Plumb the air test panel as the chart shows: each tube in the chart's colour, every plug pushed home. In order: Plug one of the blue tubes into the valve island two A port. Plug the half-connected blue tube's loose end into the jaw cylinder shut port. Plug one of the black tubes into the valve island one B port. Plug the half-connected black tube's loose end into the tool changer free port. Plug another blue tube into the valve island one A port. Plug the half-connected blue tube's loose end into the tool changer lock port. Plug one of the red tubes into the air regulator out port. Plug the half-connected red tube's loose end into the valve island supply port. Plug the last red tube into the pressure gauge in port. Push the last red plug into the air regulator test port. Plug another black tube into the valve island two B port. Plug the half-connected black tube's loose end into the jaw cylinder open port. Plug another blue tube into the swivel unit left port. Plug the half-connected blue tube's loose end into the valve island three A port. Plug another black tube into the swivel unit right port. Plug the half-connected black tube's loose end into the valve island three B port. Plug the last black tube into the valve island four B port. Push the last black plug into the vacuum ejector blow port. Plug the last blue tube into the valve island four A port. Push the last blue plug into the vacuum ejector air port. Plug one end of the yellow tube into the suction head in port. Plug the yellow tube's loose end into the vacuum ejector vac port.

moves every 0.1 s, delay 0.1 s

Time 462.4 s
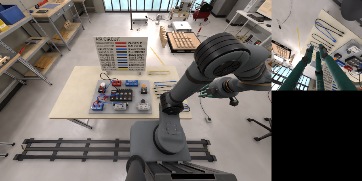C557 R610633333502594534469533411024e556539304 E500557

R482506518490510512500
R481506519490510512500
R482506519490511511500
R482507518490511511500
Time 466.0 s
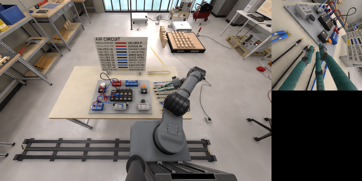C557 R563696382414551494449414497024e602613356 E500557

hold
R500502498
R500505496500501500500
R501509492500502501500
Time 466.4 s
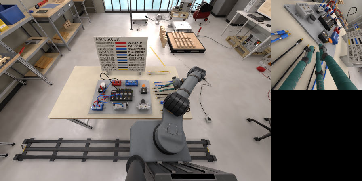C557 R563696382414551495449414497024e602613356 E500557

R501511488500502501500
R501513489
R501515491500501500500
R500516494
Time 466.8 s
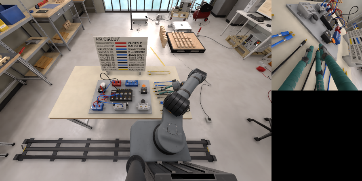C557 R563701377414550497450414498024e604616354 E500557

R500514497500501500500
R500512500
R501510500
R500507500
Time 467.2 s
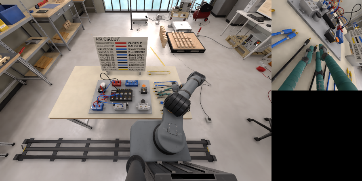C557 R564708376413550498450413498024e605622353 E500557

R500504500
hold
R500503500499500499476
hold
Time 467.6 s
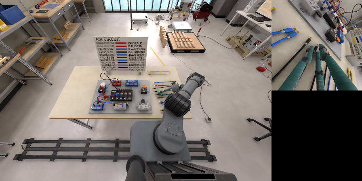C557 R564708376413550498450413498024e605623353 E500557

hold
R500502500500500500500
hold
R499501500
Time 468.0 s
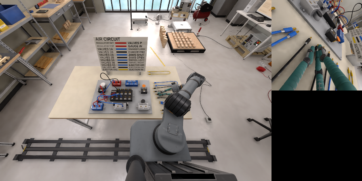C557 R564708376413550498450413499016e605623353 E500557

hold
hold
hold
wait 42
R500498500
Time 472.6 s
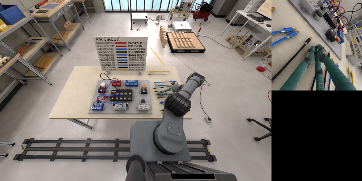C557 R564708376413550498450413499015e605623353 E500557

R500494500
R500486500
R499480500
R500477500
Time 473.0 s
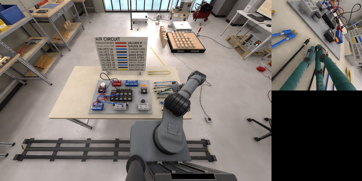C557 R564704376414550498450414499015e605620353 E500557

R500477499
R500482499e497485499
R499488500e496494499
hold
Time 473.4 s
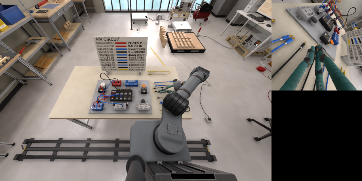C557 R564696376414550498450414499015e604610353 E500557

R500499500
hold
hold
hold
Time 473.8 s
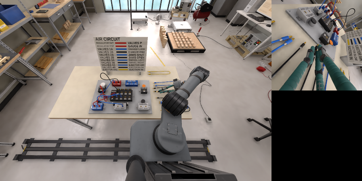C557 R564695376413550498450413499015e604610353 E500557

hold
hold
R500494500
R500488500
R500479500
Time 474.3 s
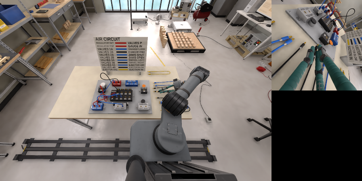C557 R563694376413550498450413499015e604609353 E500557

R500471500
R500463500
R499457500
R500455500
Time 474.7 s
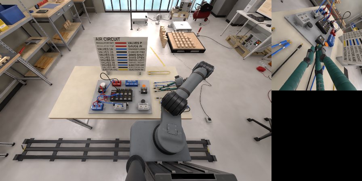C557 R564682376414551498449414499015e602598352 E500557

R500456499500499501500
R498461499502499501500
R497467499505498501500
R494476499508497500500
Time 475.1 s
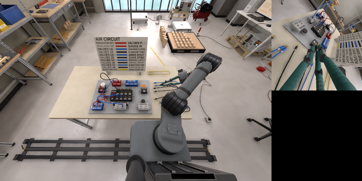C557 R563663376414551499449414497015e599582349 E500557

R492485498512497499500
R490493498515497499500e488488491
R490497498517496498500e488492492
R489499498517495497500
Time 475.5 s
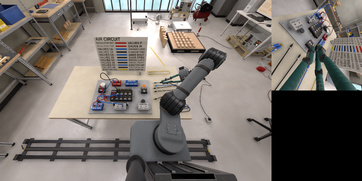C557 R560656375415552504448417480015e594574345 E500557

R489499498517495497500
R489499498518496497500
R489499499518496497500
R489499498518496498500
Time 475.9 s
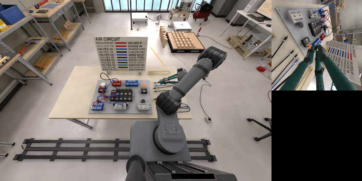C557 R555655374416553513447428456015e590570341 E500557

R489500498518495498500
R489500499517496497500
R489500499517496497500
R489500498518496497500
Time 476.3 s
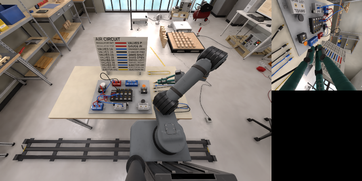C557 R550655374417551524448447433015e586568337 E500557

R489500498518495497500
R490500499518496497500e494503493
R489500499518496498500e494506493
R489500499518496498500e497507494
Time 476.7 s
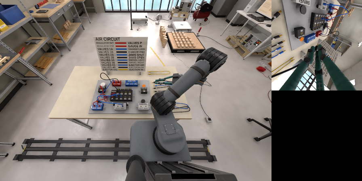C557 R546655373418547531451467420015e584568335 E500557

R489500499517495497500
R490500499517496497500
R490501499518496497500
R489501499518496497500
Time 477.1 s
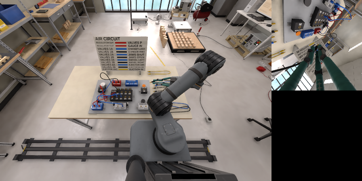C557 R541655373417541538455491411015e583570333 E500557

R489500499518496497500
R489500500518496498500
R490501500518496498500
R490501500517496497500
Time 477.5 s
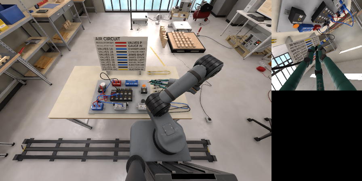C557 R536655373416531544462521410015e584576332 E500557

R489501500517496497500
R487501500517495496500
R485501500515494495500
R482500501512493492500
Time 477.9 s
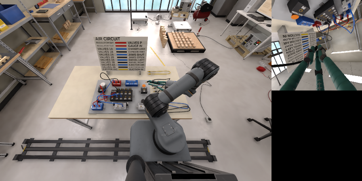C557 R530656373414524545470546417015e583580333 E500557

R477501501510492490500
R474501500509491488500e466486504
R472501501507490486500
R471501501506490486500
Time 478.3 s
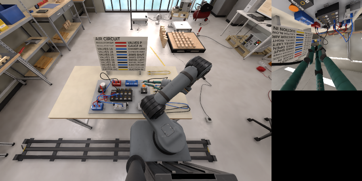C557 R522656373413530539486560421015e574578334 E500557

R470501501507490486500
R471500501507490486500
R471500501506490486500
R470501501506490486500
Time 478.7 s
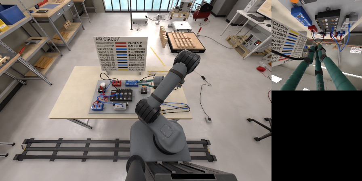C557 R507657373416547528514569429015e552567335 E500557

R470501501507490486500
R470500501507490486500
R470500501507490486500
R470500501507490485500
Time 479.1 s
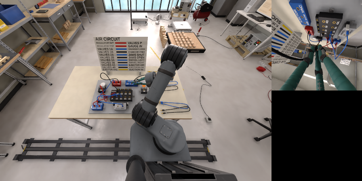C557 R494657374424561521539570440015e535560332 E500557

R471500501507490485500
R470500501507490486500
R470500501507490486500
R470501501506490486500
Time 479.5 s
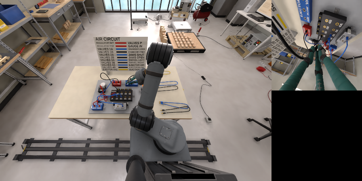C557 R483657374434573518560565453015e522556328 E500557

R471502501506491486500e467495486
R475508501506492489500e473502490
R481516500505494491500
R489526500503497494500
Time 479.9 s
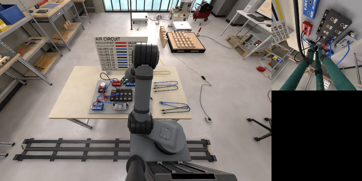C557 R470659374447583516577555468015e508554323 E500557

R494534501502498497500
R497538501501499499500
R500537500
R501531499
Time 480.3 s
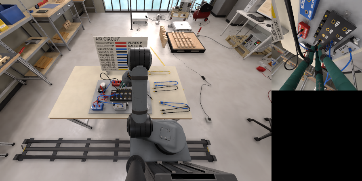C557 R467673375451586516581552473015e504562328 E500557

R501525500
R501517500
R500510500
R500504500
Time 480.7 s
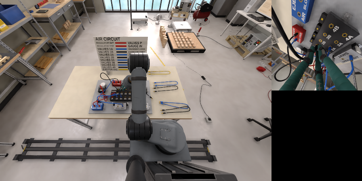C557 R467684374451586516581552473015e504570332 E500557

hold
hold
hold
hold
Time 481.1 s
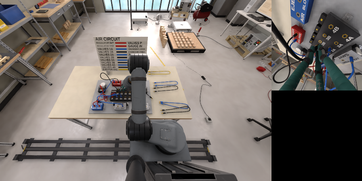C557 R467685375451586517581551473015e504571332 E500557

hold
R501502500500500499500
R501505500
R501508500499500498500
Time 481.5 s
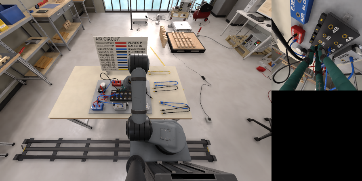C557 R467686375452586517582551473015e504572333 E500557

R500509500499500498500
R499509500499500498500e496506501
R498508499e497508500
R499506499e498505499
